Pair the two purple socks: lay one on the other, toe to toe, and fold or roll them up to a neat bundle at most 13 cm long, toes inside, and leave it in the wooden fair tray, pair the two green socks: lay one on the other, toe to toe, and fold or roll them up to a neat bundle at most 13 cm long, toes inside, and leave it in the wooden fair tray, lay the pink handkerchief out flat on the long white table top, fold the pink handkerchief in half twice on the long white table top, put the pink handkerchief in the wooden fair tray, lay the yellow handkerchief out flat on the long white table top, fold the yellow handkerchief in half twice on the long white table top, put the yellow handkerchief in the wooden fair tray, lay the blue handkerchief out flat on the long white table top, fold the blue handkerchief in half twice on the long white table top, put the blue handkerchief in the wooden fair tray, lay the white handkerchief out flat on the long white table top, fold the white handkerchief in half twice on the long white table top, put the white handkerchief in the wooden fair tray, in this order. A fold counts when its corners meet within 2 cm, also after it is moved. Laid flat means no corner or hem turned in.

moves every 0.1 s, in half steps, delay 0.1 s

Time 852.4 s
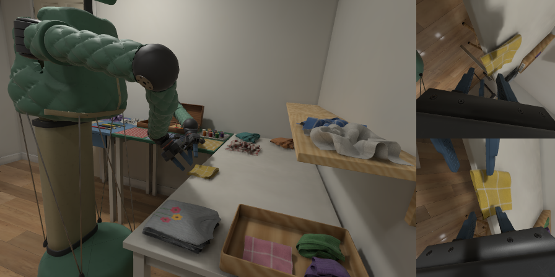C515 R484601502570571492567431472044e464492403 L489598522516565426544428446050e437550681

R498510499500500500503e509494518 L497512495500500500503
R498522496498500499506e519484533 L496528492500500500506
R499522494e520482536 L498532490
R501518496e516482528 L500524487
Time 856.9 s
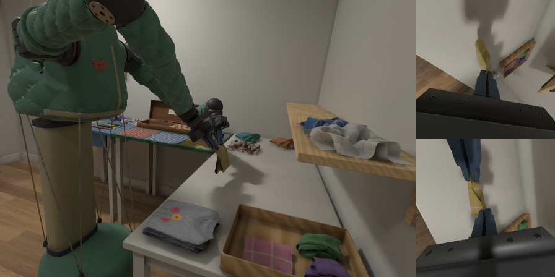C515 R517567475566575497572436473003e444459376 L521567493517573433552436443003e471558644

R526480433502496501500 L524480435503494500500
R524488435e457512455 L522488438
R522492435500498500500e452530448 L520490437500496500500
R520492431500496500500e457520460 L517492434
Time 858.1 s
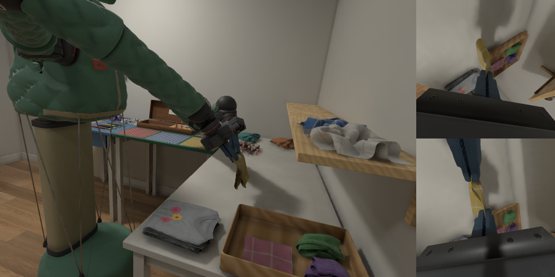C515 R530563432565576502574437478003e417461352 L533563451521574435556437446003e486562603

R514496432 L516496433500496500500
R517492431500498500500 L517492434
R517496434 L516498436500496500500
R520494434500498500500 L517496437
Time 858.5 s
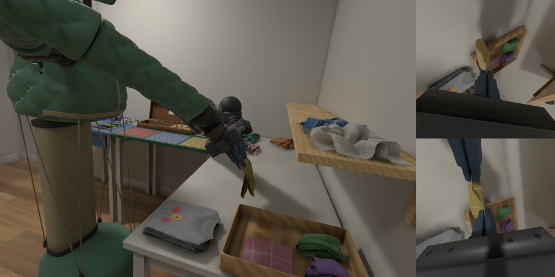C515 R534563417565576504574437479003e409464347 L537563436522574436558437448003e488562587

R520496437499496502500e495512496 L518498440500496497500
R520498437 L518500440
R520502437498498499500 L519502438500496500500
R520502437 L522502438
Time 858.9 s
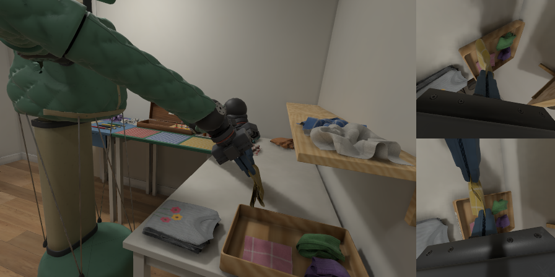C515 R539563402565576505575437481003e404464345 L541563420524573436559437449003e490559570

R522504438500498500500 L522504441500496500500
R523504439500498500500e504520501 L521506442
R523504439e509524502 L522506441e504478428
R518508443498498499500 L521506445500498500500e501474432
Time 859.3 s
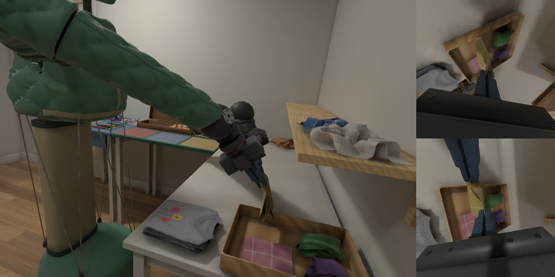C515 R545565388565576506575437482003e402466344 L546565407525573437559437450003e490556557

R512500463 L512500466
hold
R496496505499500502500
R498496506
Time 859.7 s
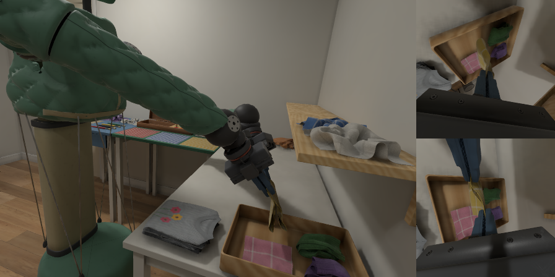C515 R546565383565575507575436483003e402466344 L548565402525573437560437450003e490554552

hold
hold
hold
hold
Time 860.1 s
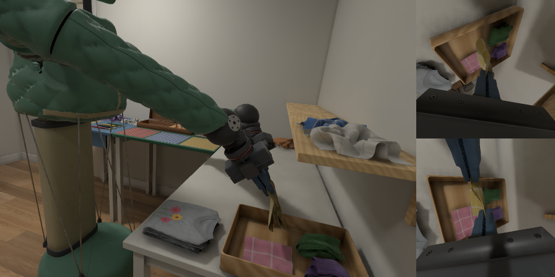C515 R546565383565576507576437483003e403465344 L548565402525573437560437451003e490554552

L499496504
hold
hold
hold
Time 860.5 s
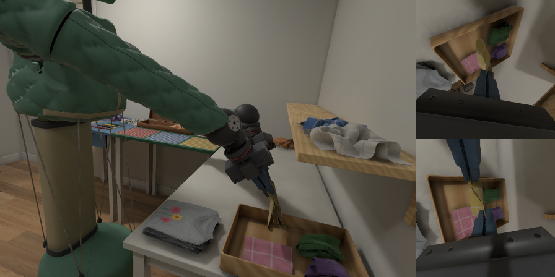C515 R546565383565576507576437483003e403465344 L548565402525573437560437451003e490554552

hold
hold
hold
hold
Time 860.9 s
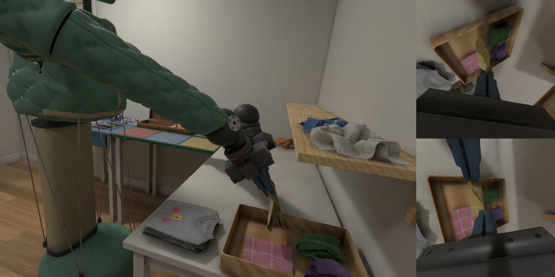C515 R546566383565576507576437483003e403465344 L548565402525573437560437451003e490554552

R513502497 L514502498
R529508493 L530508491501498498500
R536512490 L537512489
R533512491498500499500 L533514491498500499500
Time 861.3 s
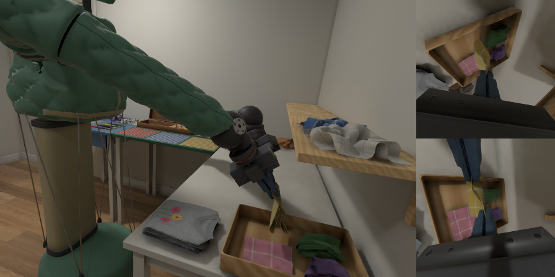C515 R551567382565576507576437483003e405466345 L552567400526573437560437451003e491553551

R526512493500500497500 L529512493498500499500
R524510496 L525512494
R521512496 L522512495
R518514497 L521514496
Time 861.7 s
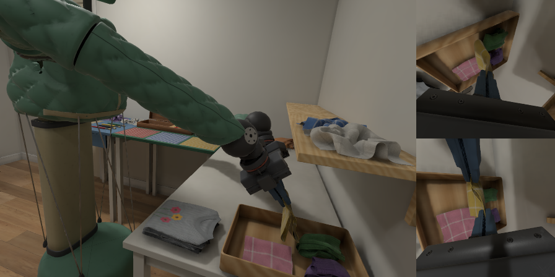C515 R558571379566575507575436483003e412469348 L559571398526573437559436451003e491551546

R518518497 L518516497
R515518497 L515518497
R510520500 L511518499
R504520501e529520518 L507518501
